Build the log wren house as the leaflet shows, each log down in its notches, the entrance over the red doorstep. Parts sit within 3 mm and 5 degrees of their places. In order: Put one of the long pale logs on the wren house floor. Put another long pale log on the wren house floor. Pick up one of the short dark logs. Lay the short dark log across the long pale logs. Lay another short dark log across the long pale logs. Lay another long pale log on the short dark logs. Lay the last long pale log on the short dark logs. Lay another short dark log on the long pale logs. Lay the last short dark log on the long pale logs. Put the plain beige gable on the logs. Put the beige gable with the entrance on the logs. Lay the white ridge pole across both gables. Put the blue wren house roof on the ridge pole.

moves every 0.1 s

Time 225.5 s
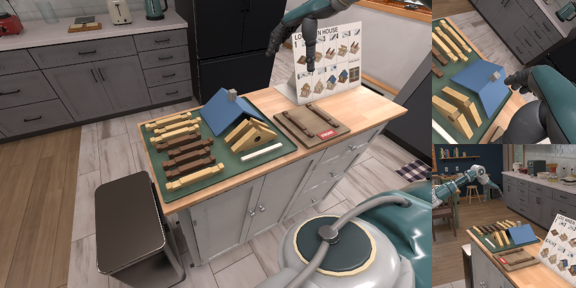C546 R548547377500600500435500576096t515488623i521606624m504606625r487607622l472604602e606530297 E460546

R499499499
B501498496
B502491485
R500500499 B504482470
B506473456
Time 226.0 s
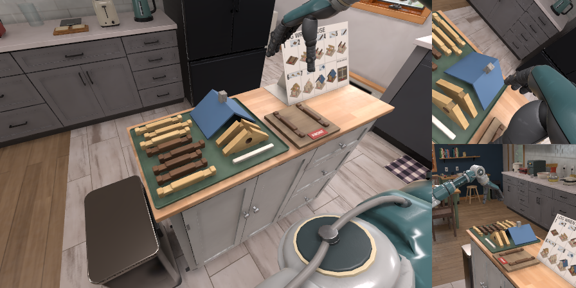C546 R548547378501600500435501576096t515488623i521606624m504606625r487607622l472604602e605530299 E460546

B508466445
B509461437
B509458433
B508458432
B508460434
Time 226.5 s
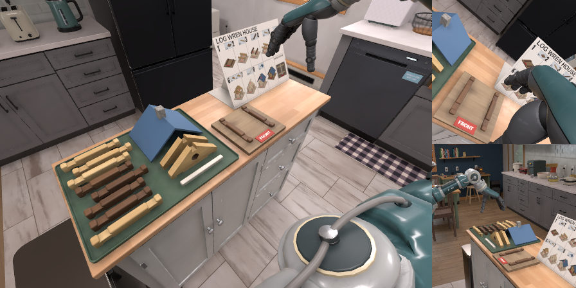C546 R548548377500600499435501576096t515488623i521606624m504606625r487607622l472604602e607530297 E460546

B507464440
B507469449
B505477462
B503486476
B501494490
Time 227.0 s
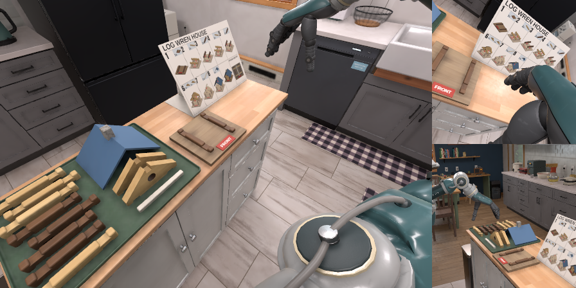C546 R547548377500600499435500576096t515488623i521606624m504606625r487607622l472604602e606530296 E460546

hold
hold
hold
hold
hold
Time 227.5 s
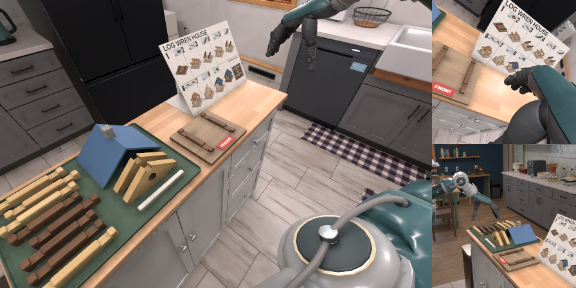C546 R548547377500600500435500576096t515488623i521606624m504606625r487607622l472604602e607530297 E460546

hold
hold
hold
E509500
E532500
E561501
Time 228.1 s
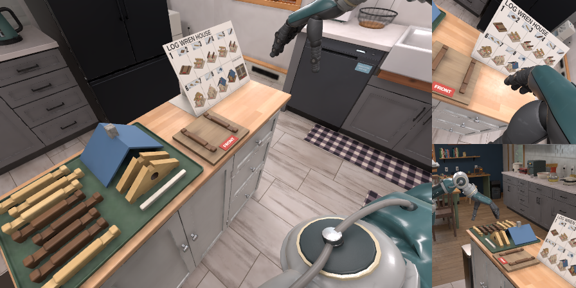C546 R553547375500600500438500578096t515488623i521606624m504606625r487607622l472604602e609530293 E462546

E580501
E578501
E555501
hold
hold
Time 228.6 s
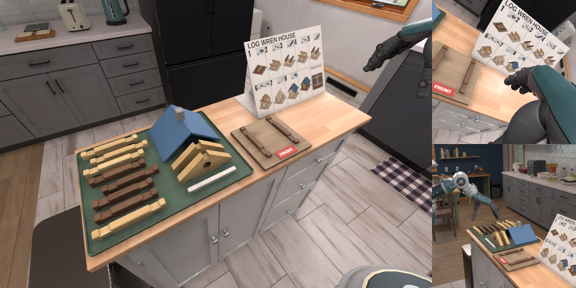C546 R597547351500600500468500595096t515488623i521606624m504606625r487607622l472604602e622530255 E481546

hold
hold
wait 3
Ri499500500m500495500r500499500
Ri497500500m500471496r500482501l500495503
Ri495500500m501446477r501452490l503467506
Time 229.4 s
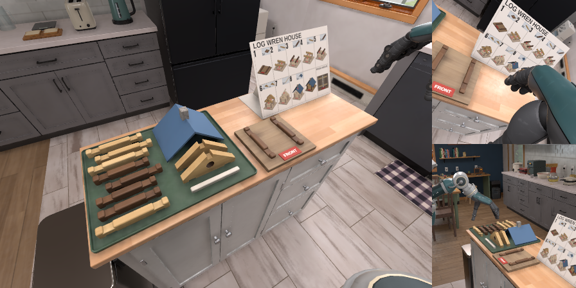C546 R599547350500600500469500595096t515488623i520606624m504598625r487603622l472604603e622530253 E482546

Ri495500500m502446460r502437461l507440489
Rm502467455r502454449l507441460
Rm501488470r502480458l502468454
Rm500499488r501497482l501493468
Rm500499496l501501491
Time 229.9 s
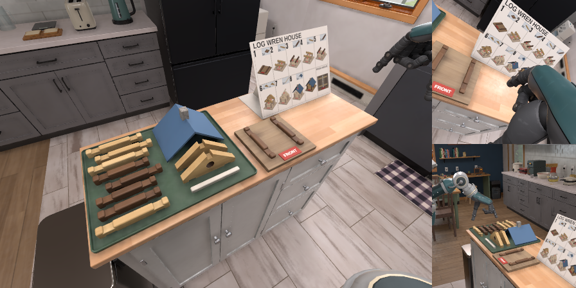C546 R599547350500600500469500595072t515488623i515605624m506544576r490540571l478538564e622530253 E482546

Rr500500495l501501496
hold
Rr500500498l500500498
Rr500500499l500500499e502508503
Re504517507
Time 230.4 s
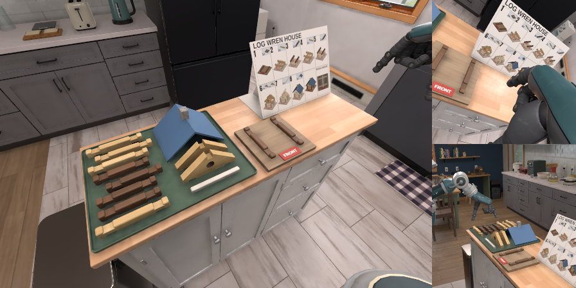C546 R599547350500600500469500595071t515488623i515605624m506543575r490540567l479539560e623531254 E482546

Re504521511
Re503520512
R499499499e502518513
Re502519511
R499499499e501516511
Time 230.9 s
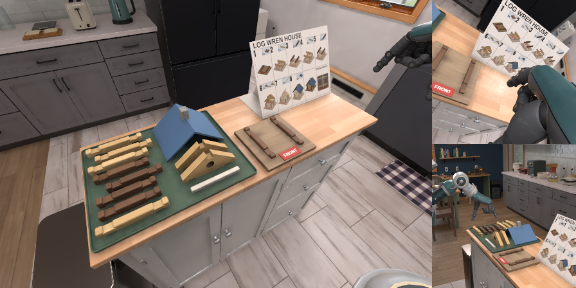C546 R599547350500600500469500595071t515488623i515605624m506543575r490540566l479539560e624541260 E482546

Re500512510
Re500512509
R498499499t500503501i500491502e500511508
R493497500t500509502i500486502e499505508
R486498501t500511501i500484501e499502508
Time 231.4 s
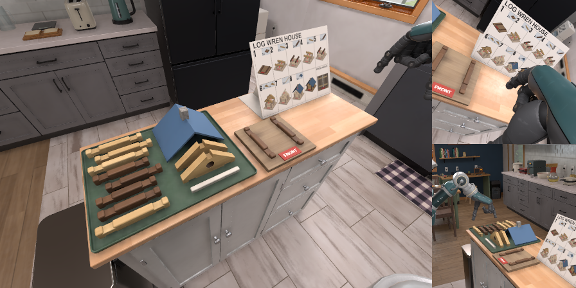C546 R598547350500600499469500595065t515491624i515598625m506543575r490540566l479539560e624547265 E482546

R473503503t500511501i500488500
R461508504500499500500t500510500i500489500
R453512506t500510500i500488500
R448515507500499500500t500510500i500488500
R446516507501498500500t500510500i500490500
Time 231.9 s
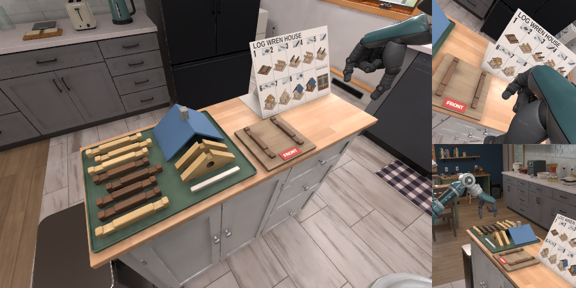C546 R577552353500600499468501595038t515508625i515578626m506543575r490540566l479539560e622548273 E482546

R446516507t500509500i500495500
R446515506500498500500t500509500i500497500
R446515506t500504500
R446516507500498500500t500509498i501487497m500500499r500501499l500500499
R446516507t500502500i500499500m500501500r500501500l501500500
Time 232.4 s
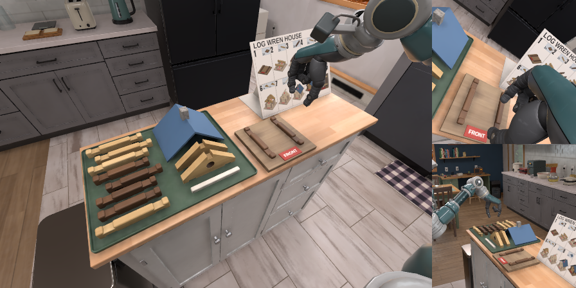C546 R549561357501600499465501593023t515519625i516570625m506543574r490540566l479539559e615552291 E482546

R446515506500498501500t500505499i500496499e478507536
R447515506t500500501i499506501e476507534
R447515506501498500500t500501500e471507535
R446516506501498500500
R446515507501498500500
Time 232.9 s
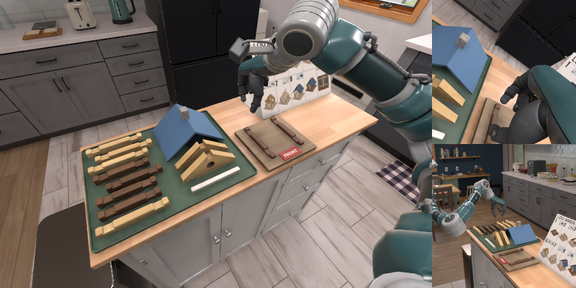C546 R520570361500600500461501592020t515522624i515571625m506544574r490541566l479539560e599556311 E482546

R447515507500498500500
R447515506500498501500
R447515506
R446516506501498500500
R446516506e459506519
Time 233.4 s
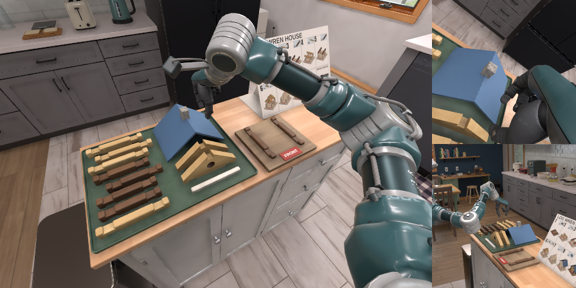C546 R492578365500600499458501591020t515522624i515571625m506544574r490541566l479539560e577561326 E482546

R446515507500498500500e459505516
R447515507500498501500e456504514
R446516506501498501500
R447515506
R446514507501498500500
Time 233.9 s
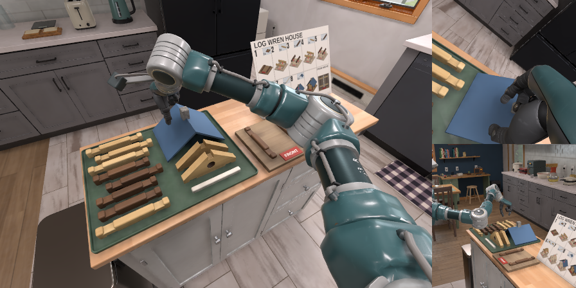C546 R463587369500600499455501589020t515522624i515571625m506544574r490541566l479539560e552563333 E482546

R446515507
R446515507501498501500
R447516507e454500497
R447516507500499501500e451493495
R447515507
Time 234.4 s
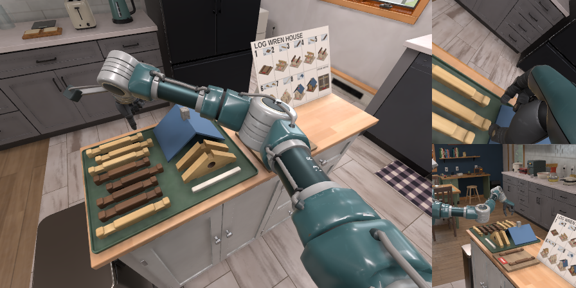C546 R434596373500600499453501588020t515522624i515571625m506544574r490541566l479539560e526563332 E482546

R449518507501499501500
R453521506501498500500e450496484
R463523504e459491485
R475520503e471494487
R488516502e483499492
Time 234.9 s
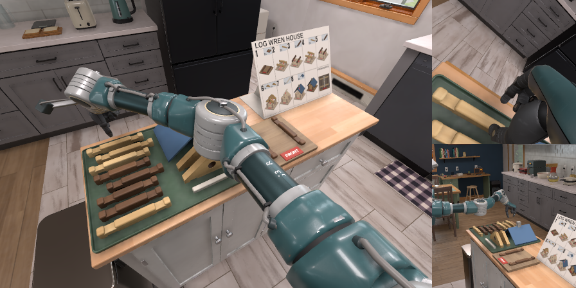C546 R414606376501600499451501587020t515522624i515571625m506544574r490541566l479539560e503560325 E482546

R496511501
R500505501
hold
hold
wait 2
R500500498
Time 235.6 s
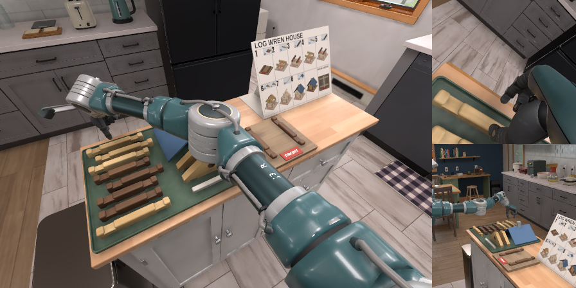C546 R412610377500600500451500587020t515522624i515571625m506544574r490541566l479539560e501561324 E482546

R500499497
hold
R501499498
hold
hold
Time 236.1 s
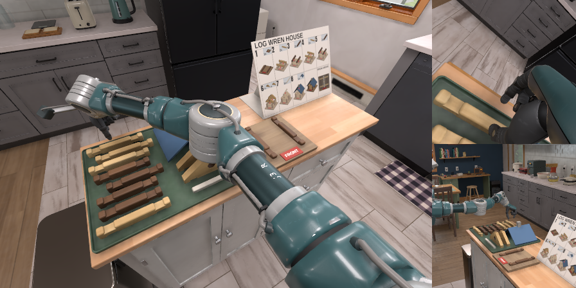C546 R412610376500600500451500587020t515522624i515571625m506544574r490541566l479539560e502561324 E482546

R501503499
R501508498
R503512498
R504515498
R503516499
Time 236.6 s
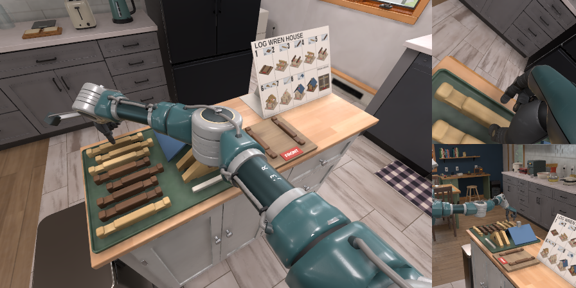C546 R413616376501600500451500587020t515522624i515571625m506544574r490541566l479539560e503564324 E482546

R501516498
R500513498
R500508498t500503500i500498500
R501505498
R501505497t500508499i500493499m500500497r500500498l500500498
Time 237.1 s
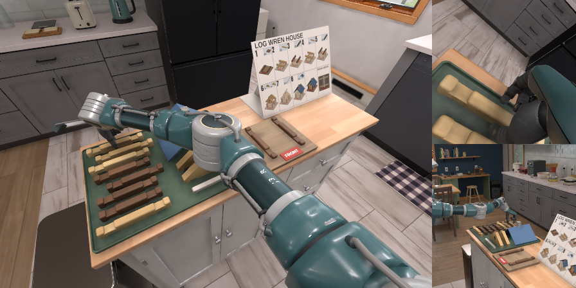C546 R413622376501600500451500587017t515524624i515570625m506544574r490541566l479539560e503567323 E482546

Rt500504500i500497500m500499500r500499500l499500500
R500501499t500504500i500496500
R500500499t500502501i500498501m500500502r500500501l500500501
Rt500503500i500496500
Rt500504500i500496500
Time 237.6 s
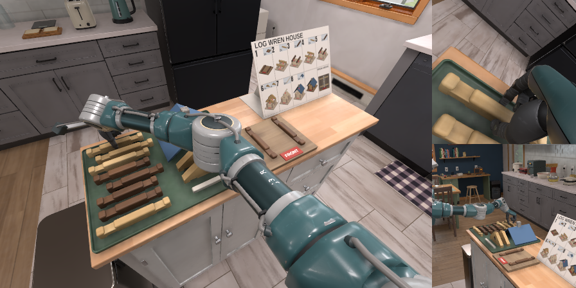C546 R413623376500600500451500587010t515529625i515565626m506543574r490540566l479539560e503568323 E482546

Rt499500500i500495500
Rt500504499i500497499
Rt500509497i501492497m500500497r500500498l500500498
Rt501515495i502488495r500500497
Rt501515496i502487496m500500497l501500497
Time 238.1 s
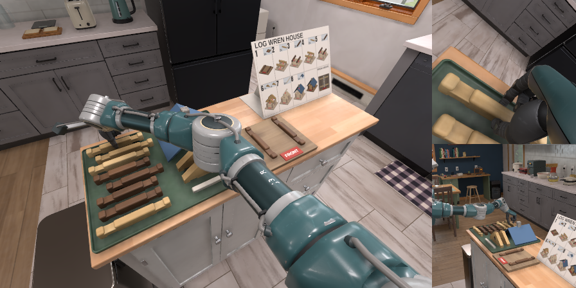C546 R413623376501600500451500587007t515531624i515563625m506544572r490540564l479539558e503568323 E482546

R500498499m500500497r500500497
R500494498t501513496m500500497r500500497l501501498
R501487498m500500497l500500498
R504475497m500500497r500500497l500500498
R510465495m500500497l500500498e513483509
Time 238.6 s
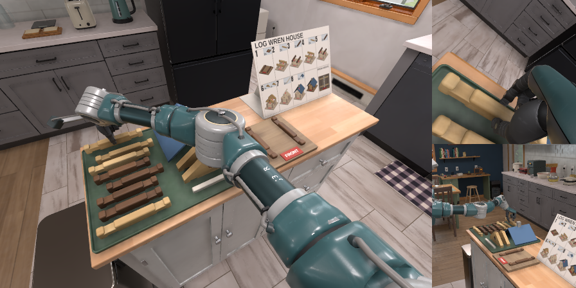C546 R414615375500600500451500587007t515532624i515563625m506544568r490540560l479540555e504566324 E482546

R521462492e526481514
R533464489m500500497r500501497l500501498
R542470486
R547476486
R549482487m500501498r499501499l500501498
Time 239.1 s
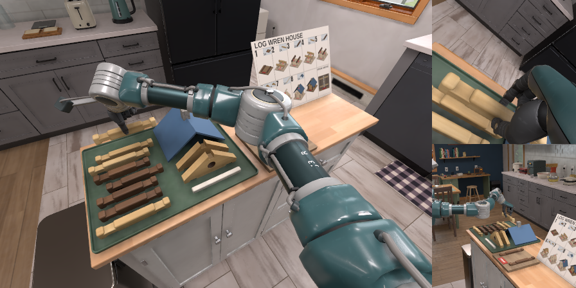C546 R434599370500600500451500587007t515532624i515563625m507544564r491541557l479541552e525558333 E482546

R551486488e551494506
R552490490
R552492492r500502499
R552494494
R553495496500500499500
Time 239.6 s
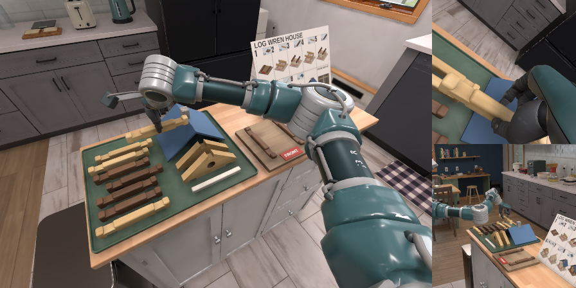C546 R461594366500600500451500587007t515532624i515563625m507545563r490543556l478542551e553557334 E482546

R553496499e549498489
R553497502e548496486
R552497504
R552496506
R551495509
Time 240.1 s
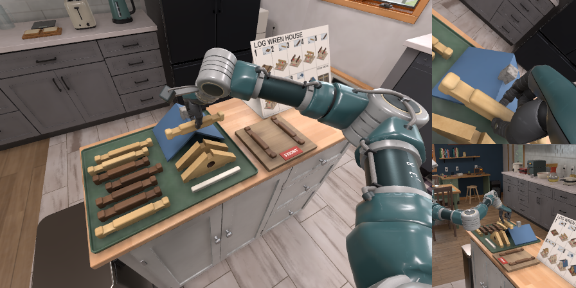C546 R490592369500600500451500587007t515532624i515563625m507545563r490543556l478542551e579556326 E482546

R550497512
R549497515e535496477
R549497517
R549497519
R548499520
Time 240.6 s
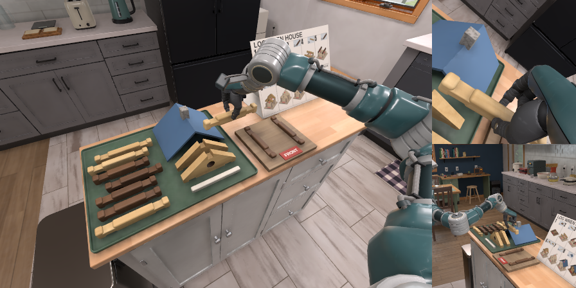C546 R517591379500600500451500587007t515532624i515563625m507545563r490543556l478542551e596555314 E482546

R546501523
R545503525
R543508526
R541514526e508501491
R537521525501501500500
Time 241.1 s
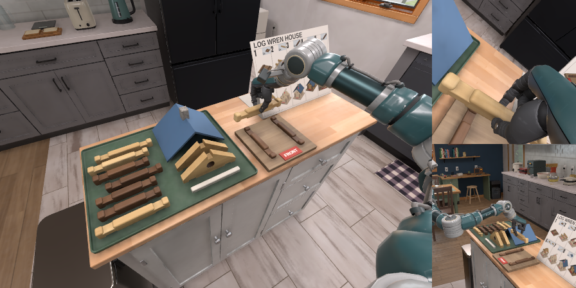C546 R540596393500600500451500587007t515532624i515563625m507545563r490543556l478542551e603556308 E482546

R531527522
R520530515
R511528508
R504521503
R501512500
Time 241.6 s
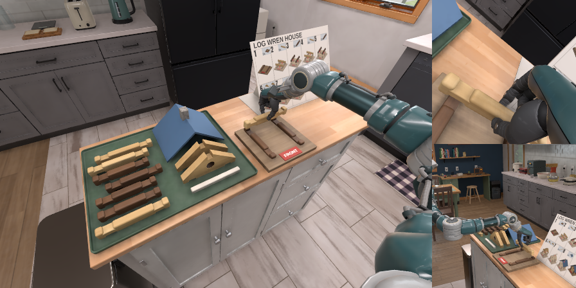C546 R549610399500600500452500588007t515532624i515563625m507545563r490543556l478542551e603560307 E482546

R499505498
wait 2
R499499499
hold
R499502499
R499504498
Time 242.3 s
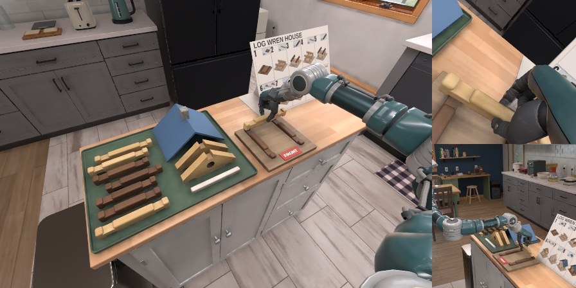C546 R549612399500600500452500588007t515532624i515563625m507545563r490543556l478542551e603561307 E482546

R500508498501500501500
R500511498502500501500
R500512498
R499510499501500500500
R499509499
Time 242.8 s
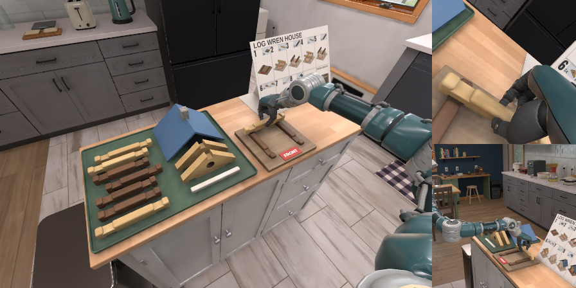C546 R549618399499600502452498588007t515532624i515563625m507545563r490543556l478542551e603562307 E482546

R499507499
R499505498
R499503498
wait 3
Rt501506498i501493498
R500500499t501500500i500499500
Rt500499500i500501500
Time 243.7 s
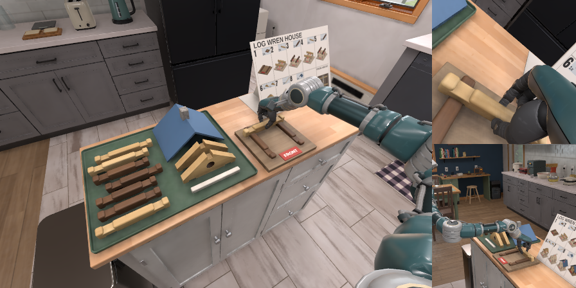C546 R549620400499600502452498588009t516530624i515564625m507545563r490543556l478542551e603563307 E482546

R499499498t500499500i500502500
R499494498t500498500i500502500
R499486498t500497500i500503500
R496474495t500494500i500506500m500498503r500498504l500499503
R491465491t500497500i500502500m500500506e504488497
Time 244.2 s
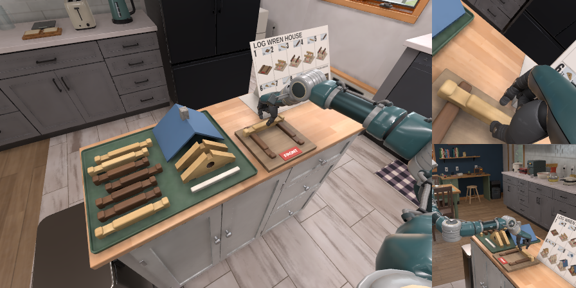C546 R548613398499600503452497588016t515525624i515569625m507544564r490542558l478541552e603562306 E482546

R480463482t500498500i500502500m500500507r500498507l501498506
R470467472t500499500m500500506l500499503
R463476466501500500500m500500502
R461484464m500500502r500500502l500500502
R460491463501500501500m500500502r500500502
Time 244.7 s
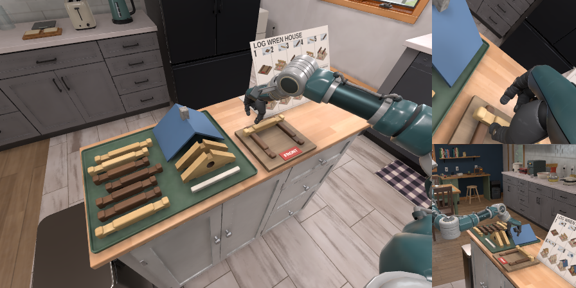C546 R531599383499600504452496588018t515524624i515570625m507544571r490541564l478539557e605557305 E482546

R458495462m500499503r500500502
R458499461m500500502r500500502l501500502
R458501461500499501500m500500502e492501509
R459502462501499501500e488501512
R458501462e484503516
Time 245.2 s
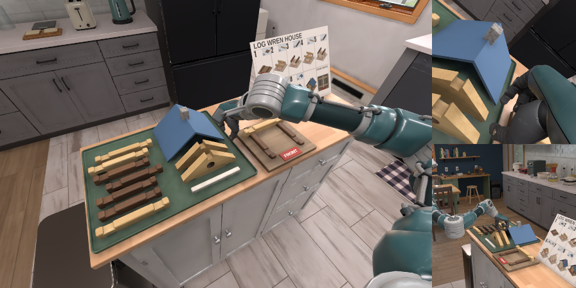C546 R509600363497600506452494587018t515524624i515570625m507544574r490541566l479539559e601558310 E482546

R458502462501500501500
R458502462
R459502462501500500500
R459502462501500500500
R459502462501500501500e461507523
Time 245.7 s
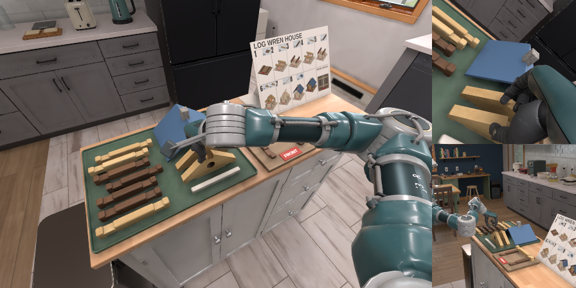C546 R487601343496600508452491587018t515524624i515570625m507544574r490541566l479539559e586563321 E482546

R458502462e456504524
R458502462501500501500
R459502462
R459503462501499500500
R459505462
